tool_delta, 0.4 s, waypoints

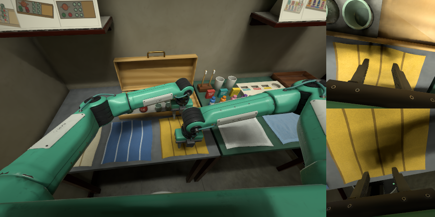R 107 570 264, 1 100 0, 100 -1 7, 50. L 94 574 444, 0 100 -1, 100 0 8, 51. Base. Head -3 49. Camera 623, 0 75 66, 100 0 0

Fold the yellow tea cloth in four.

R499497503500500500500 L500500501500500500500 B500500500
